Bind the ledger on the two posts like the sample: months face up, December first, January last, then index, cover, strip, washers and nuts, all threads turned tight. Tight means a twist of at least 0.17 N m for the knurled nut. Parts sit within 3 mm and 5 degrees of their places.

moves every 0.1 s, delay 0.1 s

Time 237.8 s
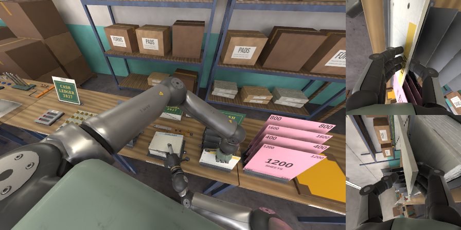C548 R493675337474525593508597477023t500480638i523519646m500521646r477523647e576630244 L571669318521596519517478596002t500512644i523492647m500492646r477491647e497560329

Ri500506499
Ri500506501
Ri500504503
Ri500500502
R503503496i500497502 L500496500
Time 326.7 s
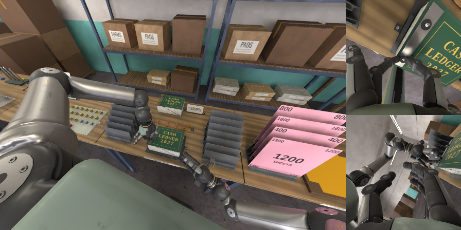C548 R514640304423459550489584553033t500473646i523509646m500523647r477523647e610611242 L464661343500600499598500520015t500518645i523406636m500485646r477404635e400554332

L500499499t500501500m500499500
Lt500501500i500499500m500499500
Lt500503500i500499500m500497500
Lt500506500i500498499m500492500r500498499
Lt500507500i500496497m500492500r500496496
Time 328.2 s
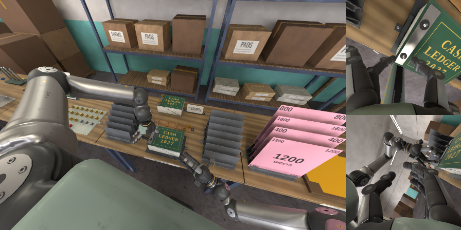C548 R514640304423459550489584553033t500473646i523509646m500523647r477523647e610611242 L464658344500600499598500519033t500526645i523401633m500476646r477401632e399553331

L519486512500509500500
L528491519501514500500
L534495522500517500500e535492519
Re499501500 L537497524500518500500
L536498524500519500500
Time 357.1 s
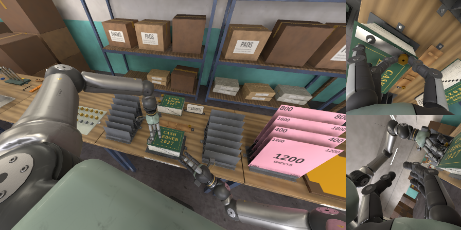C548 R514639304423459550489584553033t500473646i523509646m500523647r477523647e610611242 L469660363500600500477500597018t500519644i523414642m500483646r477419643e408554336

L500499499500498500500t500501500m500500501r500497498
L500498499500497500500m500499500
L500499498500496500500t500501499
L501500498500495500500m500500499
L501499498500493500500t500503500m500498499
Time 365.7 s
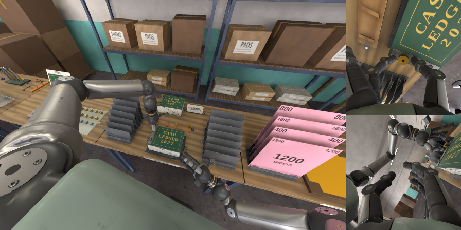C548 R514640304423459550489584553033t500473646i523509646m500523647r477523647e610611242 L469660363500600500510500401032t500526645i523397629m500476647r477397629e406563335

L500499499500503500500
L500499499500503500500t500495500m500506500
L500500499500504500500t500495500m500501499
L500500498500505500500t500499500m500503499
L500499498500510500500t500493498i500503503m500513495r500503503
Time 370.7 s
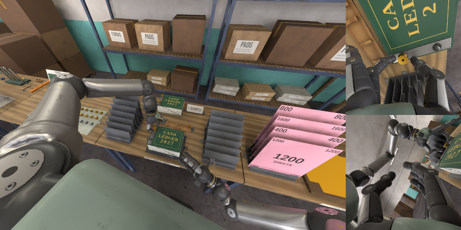C548 R514640304423459550489584553033t500473646i523509646m500523647r477523647e610611242 L469660363500600500448500415032t500525645i523401632m500476647r477400631e407561335

L501499498501452500500
L500499498501471500500
L500499499500490500500
L500499499i500496496r500496497
hold
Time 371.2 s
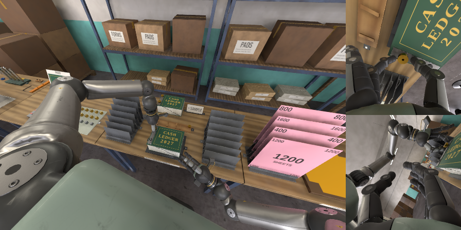C548 R514640304423459550489584553033t500473646i523509646m500523647r477523647e610611242 L468660363500600500511500401032t500525645i523402633m500476647r477400631e406563335

Lr500498498
Li500494494
L500499498500501500500t500496500i500495496m500503500
L501499499500502500500t500495500m500505500
L501500499501503500500t500495500
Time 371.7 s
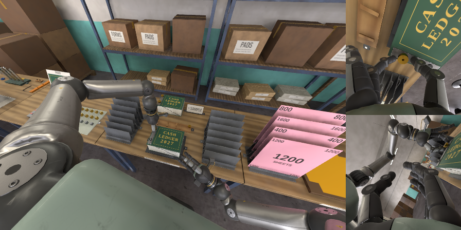C548 R514640304423459550489584553033t500473646i523509646m500523647r477523647e610611242 L469660362500600499510499401031t500525645i523401632m500476647r477397629e406563335

L500500499501503500500t500495500m500505500
L500499498500503500500t500498500m500502500
L501499499500504500500t500491497i500501501m500514495r500503502
L501499499500508500500t500482492i500504504m500528487r500506505
L500499499500513500500t500478490i500507506m500533483r500506505
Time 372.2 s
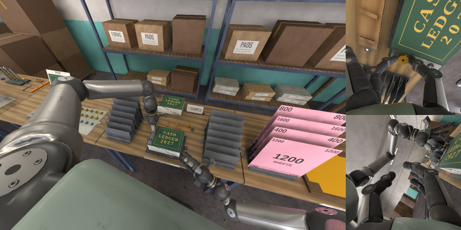C548 R514640304423459550489584553033t500473646i523509646m500523647r477523647e610611242 L469660363500600500504500400022t500520645i523398629m500481647r477398630e406563335

L500499499500525500500t500480491i500507506m500529485r500506505e504495503
L500498499500540500500i500506505m500529486r500506505
L500498499500550500500t500481492i500507505m500528487r500507505
L500499499500552500500i500506504r500507504
L501498499500553500500m500527487r500507504e503494502
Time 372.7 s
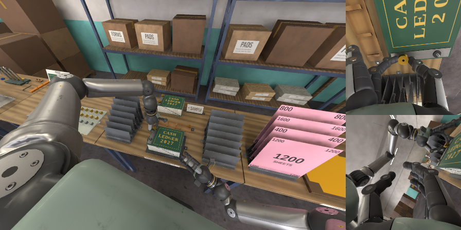C548 R514640304423459550489584553033t500473646i523509646m500523647r477523647e610611242 L469660363500600500449500414018t500519644i523406637m500483646r477407637e407561335

L501498499500552500500i500505503r500507504
L500498499500552500500i500505503r500507504
L500498499500553500500i500505503r500507504e503494502
L501499499500553500500i500504502r500506503
L501498499500553500500
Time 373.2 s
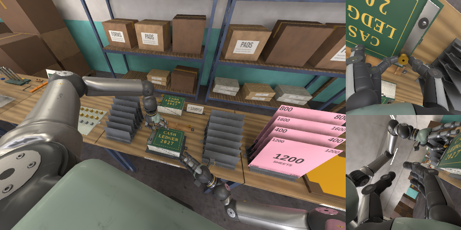C548 R514640304423459550489584553033t500473646i523509646m500523647r477523647e610611242 L469660363500600500400500496018t500519644i523414642m500483646r477417643e407558336

L501498499500554500500i500503501m500526488r500503501
L501498499500553500500i500503501e505492503
L501498499500554500500t500482493i500504502
L500498498501553500500i500504502
L500498498501540500500
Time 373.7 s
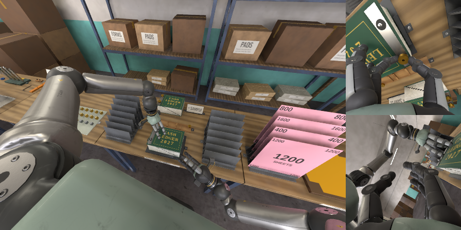C548 R514640304423459550489584553033t500473646i523509646m500523647r477523647e610611242 L469660363500600500443501582018t500519644i523419644m500483646r477422645e409555336

L500498499500521500500
hold
hold
L500499498500498500500t500487495m500520492
L500499498500497500500t500496499m500507498
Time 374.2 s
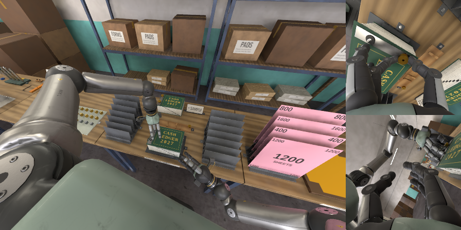C548 R514640304423459550489584553033t500473646i523509646m500523647r477523647e610611242 L469660363501600500477500597018t500518644i523422645m500483646r477422645e408554336

L500498498501497501500t500501500m500499500
L500499498501497501500
L501499499500495500500
L501499499500492500500t500500499m500500499
L500499499500484500500t500502500m500498500
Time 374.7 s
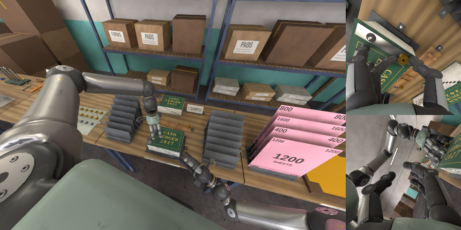C548 R514640304423459550489584553033t500473646i523509646m500523647r477523647e610611242 L469660363500600500471500596022t500521645i523422645m500481646r477422645e408554337

L500499498500475500500t500504500m500496500e502499501
L500499498500464500500t500504500m500496500
L501499499500455500500i500494497m500498500r500494497
L500499499500450500500i500486492m500499500r500487493
L500499499501449500500i500486492r500486492
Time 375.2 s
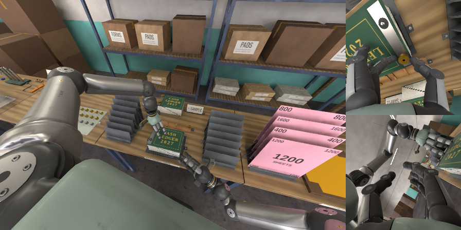C548 R514640304423459550489584553033t500473646i523509646m500523647r477523647e609612242 L469661363500600500425500566030t500524645i523421645m500477646r477421644e408556336

L500499498501448500500i500487491r500487492e500503500
L500499498500449500500i500488491r500489492
L500498499500448500500i500490492r500491493
L500499499500449500500i500493495r500493495
L500499499500449500500i500496497
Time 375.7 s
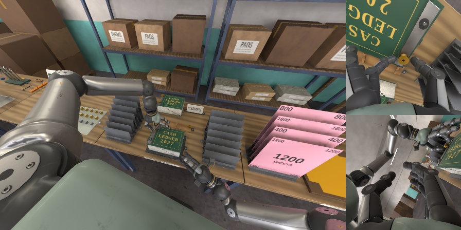C548 R514640304423459550489584553033t500473646i523509646m500523647r477523647e610611242 L469660363500600500403500475031t500525645i523402632m500477646r477403633e407558336

L500499499500449500500r500497498
L501499499500449500500e501503500
L500499498500449500500i500499499
L500499498501449500500
L500500498501451500500
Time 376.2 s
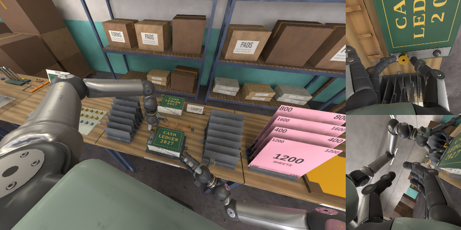C548 R514640304423459550489584553033t500473646i523509646m500523647r477523647e610611242 L469660363500600500464500407031t500525645i523399631m500477646r477398629e407561335

L500499499500470500500
L501499499500489500500
L501499499
hold
Lt500499500m500501500
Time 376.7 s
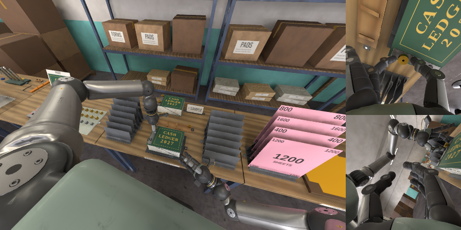C548 R514640304423459550489584553033t500473646i523509646m500523647r477523647e610611242 L469661363500600500511500401031t500525645i523399631m500477646r477397629e406563335

L500498498500501500500t500495500m500504500
L500499498500503500500
L500499499500503500500m500504500
L500499499500503500500t500496500m500504500
L501499499500504500500t500496500m500504500e503497502
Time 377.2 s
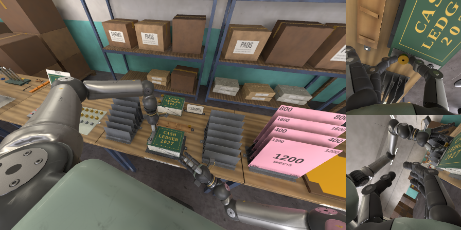C548 R514640304423459550489584553033t500473646i523509646m500523647r477523647e610611242 L469660363500600500507500400023t500521645i523399631m500480646r477397629e406563335

L501499499500505500500t500492497i500500499m500513495r500501501e503497502
L501499499500510500500t500483493i500503502m500526488r500504503e503498502
L500499499500518500500t500478489i500506505m500533482r500507506
L500498499500533500500t500480491i500506505m500530485r500507505
L500498498500546500500t500479491i500505503m500530485r500506505
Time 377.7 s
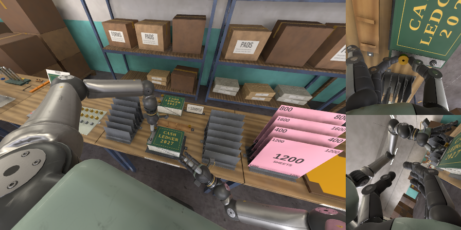C548 R514640304423459550489584553033t500473646i523509646m500523647r477523647e610611242 L469660363500600499484499401018t500519644i523406636m500483646r477402633e407562335

L501498499500552500500t500480491i500504503r500506505
L501498499500553500500m500529486r500507504e504493503
L500498499500553500500i500505503r500506504
L501498499500553500500t500480492i500502501r500505503
L501498499500553500500r500507504
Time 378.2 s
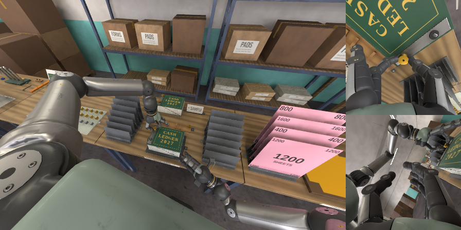C548 R514640304423459550489584553033t500473646i523509646m500523647r477523647e610611242 L469660363500600500409500458018t500519644i523412641m500483646r477411640e407559336

L500498499500553500500i500502501r500506503e503493502
L500498499500554500500t500481492i500504502m500528487
L501498499500553500500r500504502
L501498499500553500500t500482492i500504502m500527487r500504502e505493503
L501498499500554500500i500504502
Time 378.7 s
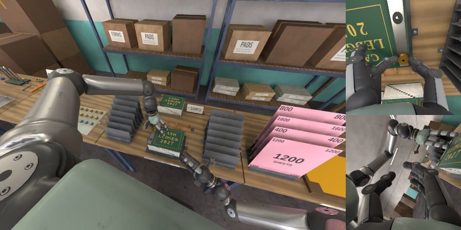C548 R514640304423459550489584553033t500473646i523509646m500523647r477523647e610611242 L469660363500600500415500553018t500519644i523416642m500483646r477418644e408557336

L501498498500553500500i500504502m500526488
L501498498500549500500t500483493r500502501
L501498499500531500500
L501498499501511500500i500502501
hold
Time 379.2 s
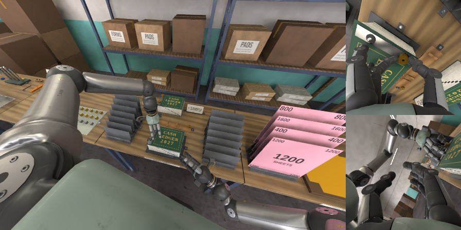C548 R514640304423459550489584553033t500473646i523509646m500523647r477523647e610611242 L469660363500600500476500597018t500519644i523420644m500483646r477422645e409554337

hold
L500498499500499500500t500487495m500520492
L500498498500498500500t500496499m500507498
L501498498500497500500t500501500i500499500m500500501
L501498498500497500500m500499500
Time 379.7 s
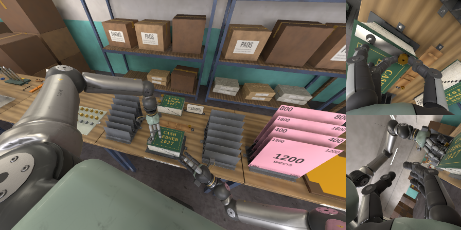C548 R514640304423459550489584553033t500473646i523509646m500523647r477523647e610611242 L469660363500600500474500597020t500519645i523421645m500482646r477422645e408554336

L500499499500496500500t500500499
L500499499500493500500t500500499m500499499
L500499498500484500500t500503499m500498499e503498502
L500499498500475500500t500504500m500496499
L500499499500463500500t500504500m500497500
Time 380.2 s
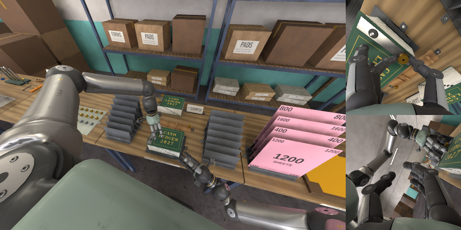C548 R514640304423459550489584553033t500473646i523509646m500523647r477523647e610611242 L469660363500600500456500590024t500522644i523420645m500480646r477422645e408554336

L500499499500453501500i500493496r500492496
L500499499500450500500i500490494r500486492
L500499499501449500500i500483488m500499501r500486492
L500499498500448500500t500501501i500486490r500487491e502504501
L501499498500449500500i500489492r500488491
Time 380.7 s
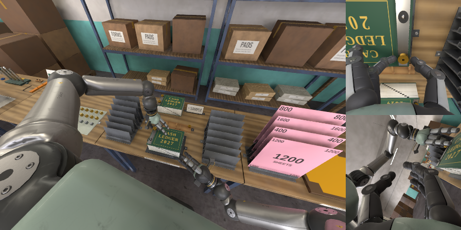C548 R514640304423459550489584553033t500473646i523509646m500523647r477523647e610611242 L469660363500600500403500523031t500525644i523408637m500477646r477409638e407558336

L501499499500450500500i500492494r500490492
L500499499500449500500
L500499499500449500500
L500499498500448500500i500499499e501504500
L500499498500448500500r500499499
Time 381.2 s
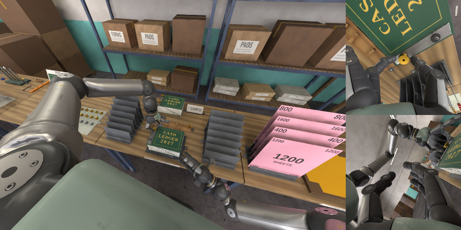C548 R514640304423459550489584553033t500473646i523509646m500523647r477523647e610611242 L469660363500600500425500434032t500526645i523398630m500476647r477399630e407560335

L500499499501448500500
L500499499500449501500i500499499
L500499498500452500500e502502501
L501499499501471500500i500498498
L500499499500489500500
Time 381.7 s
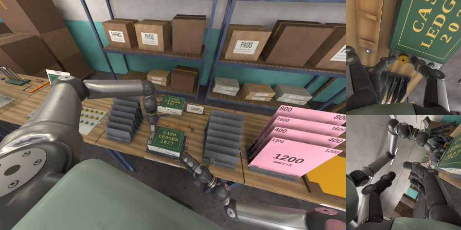C548 R514640304423459550489584553033t500473646i523509646m500523647r477523647e610611242 L469660363500600500507500400032t500526645i523399631m500476647r477398629e407562335

hold
hold
L501499499501502500500t500498500i500498498m500502500
L501499499501503500500t500494500m500506500
L500499498500503500500
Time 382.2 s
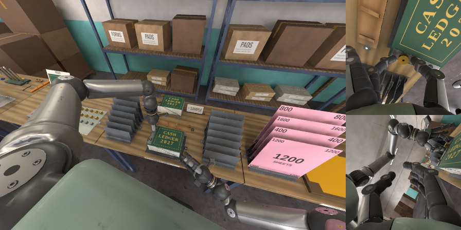C548 R514640304423459550489584553033t500473646i523509646m500523647r477523647e610611242 L469660363500600500509500400031t500525645i523399631m500477647r477398629e407562335

L500499498500503500500t500494500i500498498m500506500
L500499499500504500500t500498499m500502499
L500499499500505500500t500492497i500499499m500514495r500503502
L500499499500510500500t500485494i500502502m500525489r500505505
L500499499500518500500t500482492i500506504m500528486r500506505
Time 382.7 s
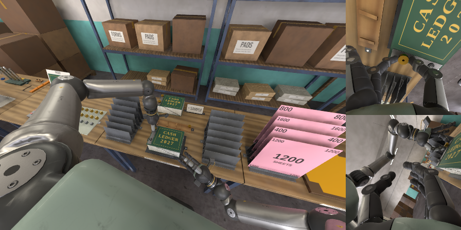C548 R514640304423459550489584553033t500473646i523509646m500523647r477523647e610611242 L469660363500600500501500400020t500520645i523400632m500482646r477399630e407562335

L500499498500532500500i500507506m500526487r500506505
L500499498500546500500t500482493i500507505m500526488r500507506
L500498498500552500500i500507504r500505504e504493503
L500498498500552500500i500507504r500503502
L501498499500554500500i500507504
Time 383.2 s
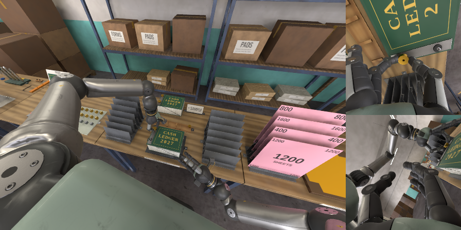C548 R514640304423459550489584553033t500473646i523509646m500523647r477523647e610611242 L469660363500600500434500425018t500519644i523411639m500483646r477409638e407560335

L500498499500554500500i500507504m500526488
L500499499500554500500t500483494i500507504m500525489r500502501
L500499498500554500500t500484494i500506503m500524489r500502501e503493502
L500498498500553500500i500504502r500503501
L500499499500553500500i500503501m500524490r500503502
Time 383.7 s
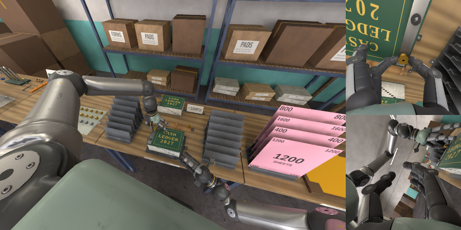C548 R514640304423459550489584553033t500473646i523509646m500523647r477523647e610611242 L469660363500600500401500516018t500519645i523420644m500483646r477413641e407558336

L500499499500554500500t500485494m500523490r500504502
L500498499500554500500r500505502e505492503
L501499499500554500500t500486494m500522490r500502501
L501499499501550500500r500503501
L500498499501530500500t500486495m500522491r500504502
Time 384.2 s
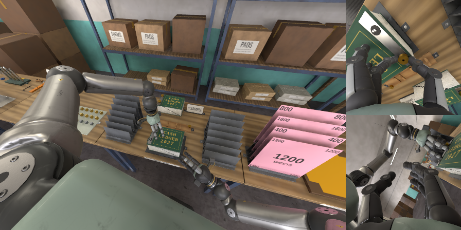C548 R514640304423459550489584553033t500473646i523509646m500523647r477523647e610611242 L469660363500600500459501591018t500519644i523422645m500483646r477418643e409555337

L500498499500512500500r500503501
Lr500503501
hold
Lt500489496m500517493
L500499499501499500500t500496499m500506498r500499500
L500499499501498500500t500501500m500499500
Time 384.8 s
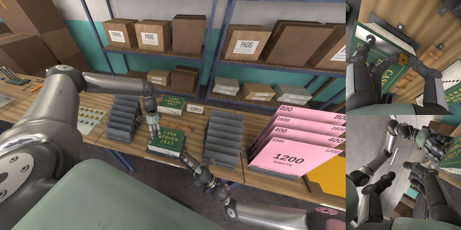C548 R514640304423459550489584553033t500473646i523509646m500523647r477523647e610611242 L469660363500600500476500597019t500519645i523422645m500483647r477422645e408554337

L500499499500497500500
L500499498500497501500t500501500
L501499498500496501500t500501500m500500499
L501499499500493500500t500503500m500498500
L500499499500484500500t500506500i500492496m500495500r500492496
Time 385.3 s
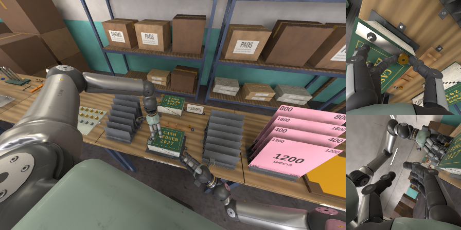C548 R514640304423459550489584553033t500473646i523509646m500523647r477523647e610611242 L469660363500600500469500595023t500521645i523422645m500480647r477421645e409554337

L500499498500475500500i500484491r500486492
L500499498501463500500t500503500i500483490m500497500r500483489e500502500
L500499499501454500500i500485490r500485489
L500499499500450500500i500489492r500489492
L500499498500450500500r500493494
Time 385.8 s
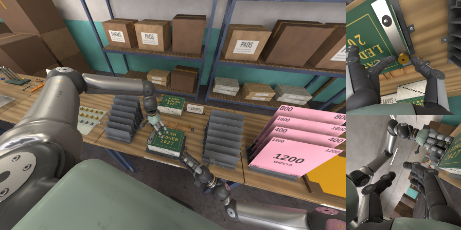C548 R514640304423459550489584553033t500473646i523509646m500523647r477523647e610611242 L469660363500600500419500558032t500526645i523404634m500476647r477403634e408555336

L500499499500450500500i500496496r500496497e501505500
L500499499500449500500i500498498
L501499499500449500500
L501499498501450500500e502504501
L500499498501450500500
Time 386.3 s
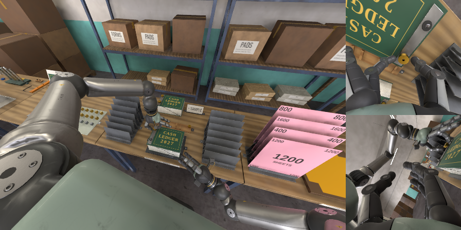C548 R514640304423459550489584553033t500473646i523509646m500523647r477523647e610611242 L469661363500600500406500467032t500526645i523398629m500476647r477397629e407560336

L500499499500450500500
L500499499500448500500
L501499499500453500500e501503500
L500499498500471500500
hold
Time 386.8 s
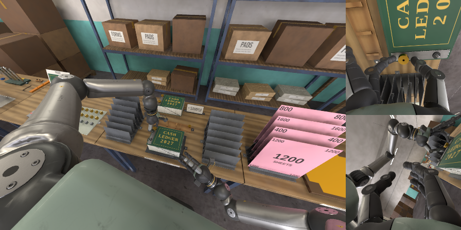C548 R514640304423459550489584553033t500473646i523509646m500523647r477523647e610611242 L469660363500600500467499406032t500526645i523397629m500476647r477398629e407562335

hold
hold
L500499499500501500500t500496500m500504500
L500499499500503500500t500495500m500505500
L500499499501503500500t500495500m500505500
L500499499501503500500t500495500m500505500
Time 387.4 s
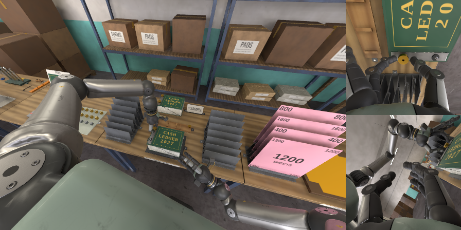C548 R514640304423459550489584553033t500473646i523509646m500523647r477523647e610611242 L469660363500600499468499405028t500524645i523397629m500479647r477398629e407561335

L500499498500503500500t500495500m500505500
L500499498500503500500t500499499m500502499
L500499499500503500500t500490496i500503503m500516493r500502501
L500500499500506500500t500481492i500506505m500530485r500504504
L500499498500519500500t500475488m500538478r500506505
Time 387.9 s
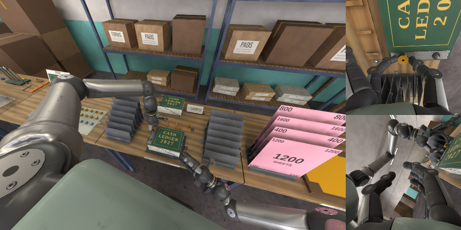C548 R514640304423459550489584553033t500473646i523509646m500523647r477523647e610611242 L469660363500600500463500407021t500520645i523397629m500481647r477398630e407561335

L500499498500530500500i500506505m500536480r500506505
L500499498500523500500i500506505m500536480r500506505
Li500507505r500506505
Li500507505r500507505
hold
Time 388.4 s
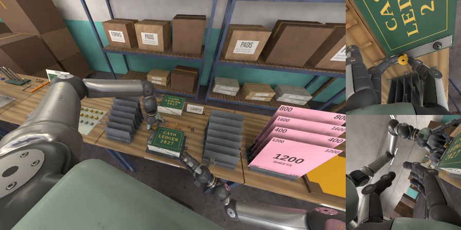C548 R514640304423459550489584553033t500473646i523509646m500523647r477523647e610611242 L469661363500600500435500424017t500518644i523407637m500483646r477406636e407561335

Lt500482492i500503502m500529486r500502501
Lt500494498i500499500m500510497r500498499
Lt500501500i500498498m500500501r500496497
Lm500499500
Lt500501500i500498498r500498499
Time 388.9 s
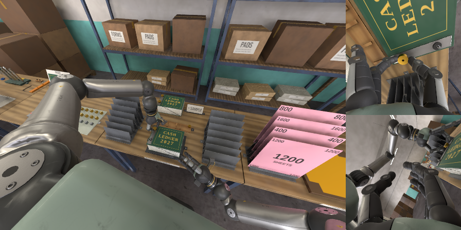C548 R514640304423459550489584553033t500473646i523509646m500523647r477523647e610611242 L469661363500600500435500424021t500519644i523411640m500481647r477408638e407561335

Lt500501500i500498498m500500499
Lt500503500i500498499m500498499
Lt500505500m500497499
Lt500504500
Li500492495m500498500r500498498
Li500492494m500498501r500494495
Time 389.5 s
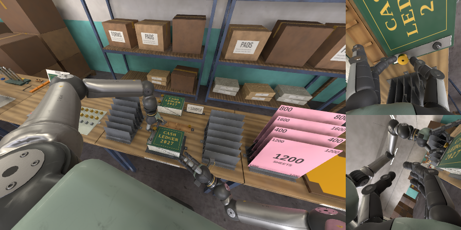C548 R514640304423459550489584553033t500473646i523509646m500523647r477523647e610611242 L469661363500600500435500424029t500524644i523411640m500478646r477407637e407561335

Lt500501501i500494496r500493494
L500498499t500501501i500490492r500493494
Lr500495496
L501497499t500501500i500493494
L501493499
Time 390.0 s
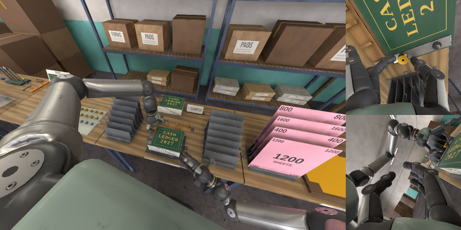C548 R514640304423459550489584553033t500473646i523509646m500523647r477523647e610611242 L469660363500600500435500424032t500525645i523400632m500476647r477398630e407561335

L500487499i500498498e502492502
L500484498e500487501
L500485498500504500500e502487502
L500491498500522500500i500498498e502489502
L500496499500540500500i500497497e503493502
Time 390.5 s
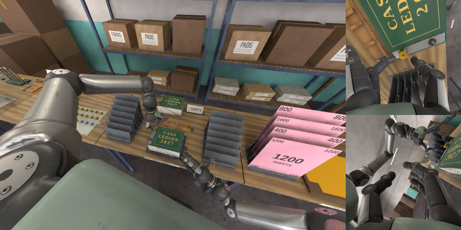C548 R514640304423459550489584553033t500473646i523509646m500523647r477523647e609612242 L469655363500600500430500429032t500526645i523400631m500476647r477398629e406557335

L500499499500548500500e503495502
L501499499500550500500
L500500498500551500500
L500499499500550500500
L500499499500550500500
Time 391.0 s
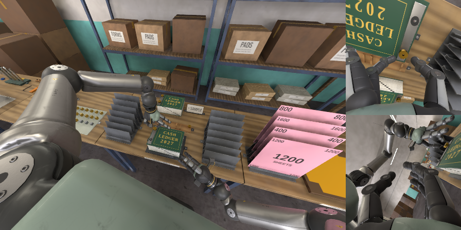C548 R514640304423459550489584553033t500473646i523509646m500523647r477523647e610611242 L469654363500600500401500511032t500526645i523399631m500476647r477398629e407553336

L501499499500550500500e505493502
L500499499500551500500
L500498499501550500500
L500499498500550500500
L501499498500550500500
